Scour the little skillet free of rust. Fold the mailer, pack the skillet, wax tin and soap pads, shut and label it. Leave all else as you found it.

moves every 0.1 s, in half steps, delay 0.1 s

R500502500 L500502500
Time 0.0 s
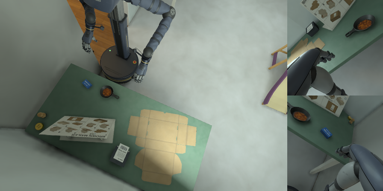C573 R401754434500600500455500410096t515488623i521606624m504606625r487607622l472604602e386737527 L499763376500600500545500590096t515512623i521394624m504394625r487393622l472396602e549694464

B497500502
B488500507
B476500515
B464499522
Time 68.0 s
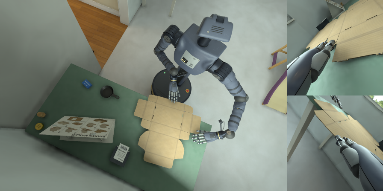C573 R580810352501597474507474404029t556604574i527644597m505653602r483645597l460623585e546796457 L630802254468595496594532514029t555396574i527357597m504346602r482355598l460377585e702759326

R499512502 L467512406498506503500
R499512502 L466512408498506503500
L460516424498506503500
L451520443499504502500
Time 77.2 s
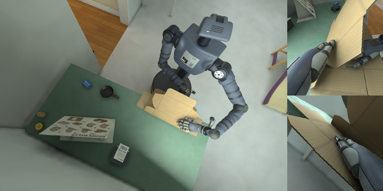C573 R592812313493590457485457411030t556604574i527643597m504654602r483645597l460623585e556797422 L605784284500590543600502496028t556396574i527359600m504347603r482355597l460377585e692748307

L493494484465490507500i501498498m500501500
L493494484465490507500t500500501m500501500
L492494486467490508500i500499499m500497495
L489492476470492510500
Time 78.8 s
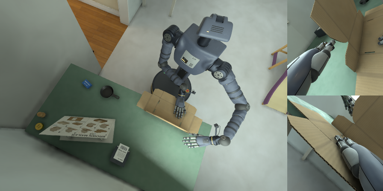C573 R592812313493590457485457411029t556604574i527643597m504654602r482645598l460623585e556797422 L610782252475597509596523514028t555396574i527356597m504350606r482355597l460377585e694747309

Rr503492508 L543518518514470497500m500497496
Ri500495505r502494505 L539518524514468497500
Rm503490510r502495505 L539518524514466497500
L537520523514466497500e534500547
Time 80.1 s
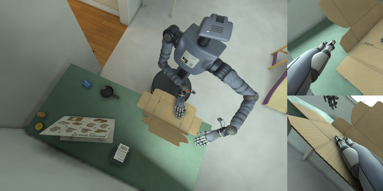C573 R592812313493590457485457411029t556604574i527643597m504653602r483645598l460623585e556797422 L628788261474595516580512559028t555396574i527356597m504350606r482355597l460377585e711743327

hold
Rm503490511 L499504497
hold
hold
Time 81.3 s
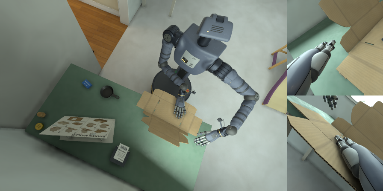C573 R592812313494590457485457411030t556604574i526643597m504654602r482645597l460623585e556797422 L628788261474595516580512559027t555396574i527356597m504352608r482355597l460377585e711743326

R495526504512500500500 L488504493500502500500 B500500509
R493526503m504490510r502495505l501500500 L485504493 B499500509
R491526504514500500500 L483504494502504501500m500501500 B499500509
R490524505514500500500 L479504496m500497496 B499500510
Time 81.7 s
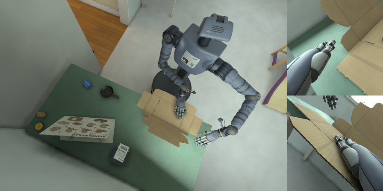C573 R593812313494590457485456411029t556604574i526643597m504654602r482645598l460623585e555797421 L630788261474595516579512560028t555396574i527356597m504350606r482355597l460377585e713741327

R486526503514502500500r502495506 L478504493500504500500 B499500511
R486526503 L478504493500504500500 B499500511
R488526504512502500500 L476504492500504500500 B499500512
R486526503i502495505r502496504 L474506493500504500500 B498500512
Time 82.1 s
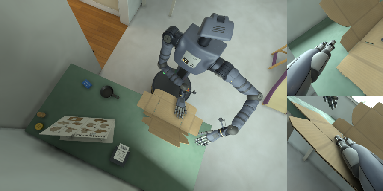C573 R594812313494590457486457411029t556604574i526643597m504654602r482645597l461623585e555797420 L630788261473595516579512560028t555396574i527356597m504350607r482355597l460377585e714738325

R486524503514502500500 L475504491500504500500e488494481 B498500513
R485524505514502500500 L474502493500504500500e486504482 B499500513
R485526505513502499500i502495506m504489510r502495506 L474504493501504503500e485510483 B499500513
R482526503512502500500 L472506492500506500500e483514482 B499500513
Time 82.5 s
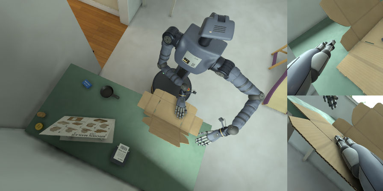C573 R594812313494590457486457411029t556604574i526643597m504654602r482645597l461623585e554797420 L631788261474595516579512560028t555396574i527356597m504350606r482355597l460377585e715737325

R482524503513502501500l499500500 L469504493500506500500e479518480 B499500513
R482524503514502500500r502496504 L470504491500504500500e482518484 B499500513
R482526503514502500500r502496504 L470506491500504500500e482516484 B498500513
R483526504514502500500m504489510 L472504492500506500500e482514484 B498500513
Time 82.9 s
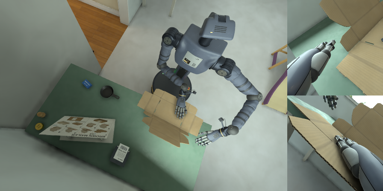C573 R594812313494590457486457411029t556604574i527643597m504653602r483645598l460623585e553798419 L631788261474595516579512560028t555396574i527356597m504350606r482355597l460377585e715741326

R483526504513502499500i502495505r502495505 L471504494 B499500513
R483526504513502499500 L471504494499504502500 B499500512
R483526504513502501500m504488511 L472504492500506500500 B499500512
R485526505513502501500 L474504493 B499500511
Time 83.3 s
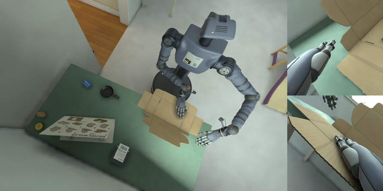C573 R594812313495590457486456411029t556604574i527643597m505653602r483645598l460623585e552798418 L631788261473595516579512560028t555396574i527356597m504350606r482355597l460377585e714745327

R485526505514502500500m503488511r501495505 L474504493502504501500 B499500511
R485526505514502500500 L474504493501504503500 B499500510
R485526505i502496504m503488512 L476504492500504500500e485506486 B499500509
R486526503514502500500 L478504493500504500500e485502486 B499500508
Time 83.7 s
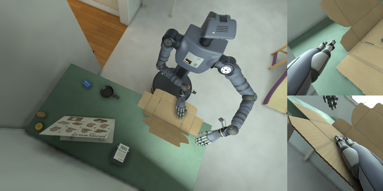C573 R594812313494590457486456411029t556604574i527643597m505653602r483644598l460623585e551798418 L631788261473595516579512560028t555396574i527356597m504350606r482355597l460377585e713750328

R488526504 L480504495500504500500 B499500507
R488526504513502499500m503489511 L482504496500504500500 B499500506
R488526504m502489511 L483506497 B499500505
R490526505513502501500i500496505e493500493 L484504495500502500500 B500500505
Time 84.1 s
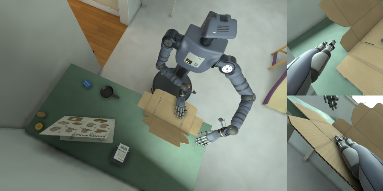C573 R594812313494590457486457411029t556604574i528643597m506653602r483645597l460623585e550798417 L630788261473595517579512560028t555396574i527356597m504350606r482355597l460377585e711751327

R491526504m501489511r499495506 L488504497500502500500 B500500504
R492524505513502499500 L489504495500502500500
R492524505i499496505 L490504496500502500500 B500500501
Ri499497504m500489511 L492504497
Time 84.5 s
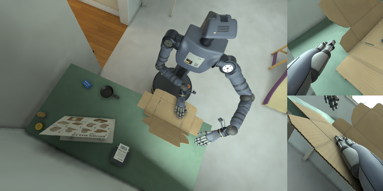C573 R594812313494590457486457411030t556604574i528644597m506653602r484645597l460623585e549798417 L629788261473595517580512559028t555396574i527356597m504350606r482355597l460377585e710753327

R492524502513502499500i499496505r498495506
R492524502i498494506m499489511 L495502497
Ri498493507r497496504 L497502498
R493526503r497495504
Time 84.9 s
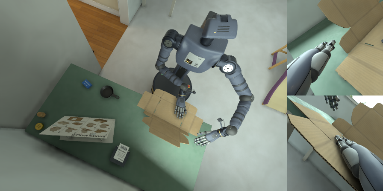C573 R593812313494590457487457411029t556604574i528644597m506653602r484645598l460623585e549798417 L628788260473595517580512559028t555396574i527356597m504350606r482355597l460377585e710753327

Ri498497503m498489511
Ri497497503
Rm498489511r497495505
Ri497496504m498489511r497494506 Lm500501500
Rm497489511 Lm500497496
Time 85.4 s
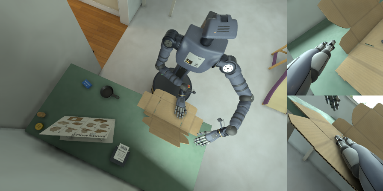C573 R593813313494590457487457411030t556604574i527644596m506654602r483645597l460623585e549798417 L628788260473595517580512559028t555396574i527356597m504350606r482355597l460377585e710753327

R498504499500500500500 Lt501500500m500496495
Rm497488511 Lt514512507i499506507m500498497r500501501
Lt523539524i497518517m500508506r502508508l501502502
Ri501501499m499492507r500499502 Lt509568541i496526521m500529516r503520517l504506508
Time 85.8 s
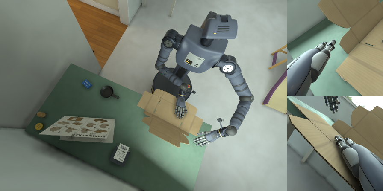C573 R593812312493589455489454412026t555604574i525641599m504650606r481641601l460623585e548798417 L628789260474595517580512559029t559398576i526357598m504351607r482355597l460377585e710753327

Rm499493506r500500501 Lt471588544i496526518m500534515r504527519l508513513
Ri501502498m499495505 Lt441582527m500532508r504528516l510515514
Ri501502498r501499501 Lt448552510i498513507r502520509l507509508
Rm499496504 Lt471526497
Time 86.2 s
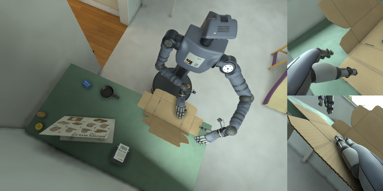C573 R593812312493589455488455412027t555604574i526642598m504650606r481642601l460623585e549798417 L628788260474595517580512559085t547486625i522386621m504387625r486383618l468389597e710753327

Rr501499501 Lt490509497r500504501l501503502
Rm500496504r501500500 Lt495504499
Rm500497503r502500499 Ll501500500
Rr502501499
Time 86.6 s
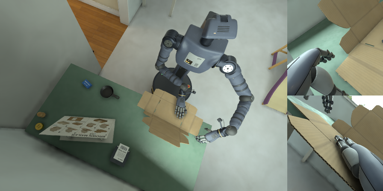C573 R593812312493589456488455412028t555604574i527643597m504651605r481642600l460623585e549798417 L628788260474595517580512559096t517512623i521394624m504393625r487393622l472397603e710753327

Rm499498503r501501499
Rm499498503r501500500
Rm499497503r500501499
Rm499495505 Lt500493501i500504501m500503500r500502500l500503502
